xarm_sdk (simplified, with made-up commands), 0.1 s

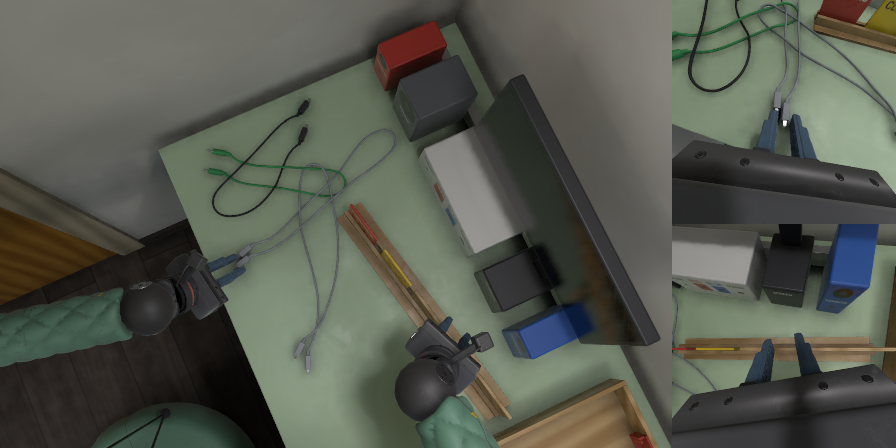R 695 -388 939, 52 -17 -84, -30 -95 1, 30. L 641 18 820, 62 -36 -70, -51 -86 0, 18. Base. Camera 597 -188 2133, 15 5 -99, 42 -91 2
right.set_servo_cartesian([695.4, -387.6, 939.1, 179.7, -32.8, -17.2])
right.set_gripper_position(230)
left.set_servo_cartesian([640.8, 18.2, 820.3, -179.9, -45.9, -30.5])
left.set_gripper_position(139)
base.move(0.0, 0.0, 0.0)

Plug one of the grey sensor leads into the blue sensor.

right.set_servo_cartesian([695.0, -387.8, 939.4, 179.6, -32.9, -17.2])
left.set_servo_cartesian([640.9, 17.5, 818.6, -179.9, -45.9, -30.5])
